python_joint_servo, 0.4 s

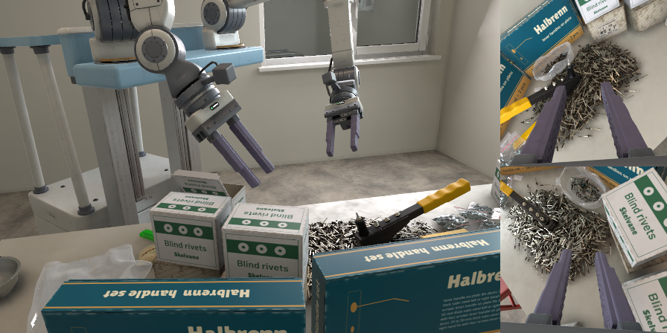R joints 25 44 125 119 31 48, 727 -277 918, 56 23 -79, -7 -94 -32, 28. L joints 2 66 107 107 59 -13, 750 -2 884, 34 -81 -47, -93 -20 -32, 42. Torso joints 779. Camera 1057 -725 1144, -57 74 -36, 80 60 -5
right.servo_j([0.444, 0.767, 2.183, 2.078, 0.539, 0.840])
right.gripper.move(0.028)
left.servo_j([0.027, 1.144, 1.866, 1.867, 1.038, -0.228])
left.gripper.move(0.042)
torso.move(0.779)

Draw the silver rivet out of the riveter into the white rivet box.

right.servo_j([0.128, 0.890, 1.983, 2.411, 0.391, 0.878])
right.gripper.move(0.020)
left.servo_j([-0.107, 1.386, 1.466, 1.946, 1.014, -0.054])
left.gripper.move(0.038)
